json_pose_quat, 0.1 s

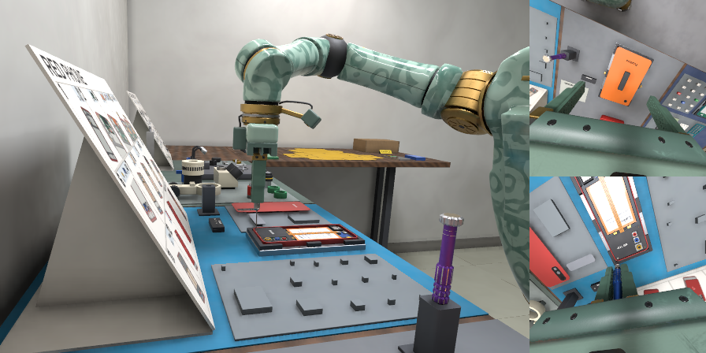R 561 -306 78, 0 0 -100, 32 95 0, 13. L 535 224 234, 0 0 -100, 0 100 0, 110. Base. Camera 807 268 221, -40 -90 -18, -91 40 5
{"right": {"position": [0.561, -0.306, 0.078], "rotation": [0.001, 0.162, 0.987, -0.001], "gripper": 0.013}, "left": {"position": [0.535, 0.224, 0.234], "rotation": [0.001, 0.000, -1.000, 0.000], "gripper": 0.110}, "base": [0.000, 0.000, 0.000]}

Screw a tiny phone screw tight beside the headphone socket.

{"right": {"position": [0.561, -0.306, 0.082], "rotation": [0.000, 0.164, 0.986, -0.001], "gripper": 0.007}}
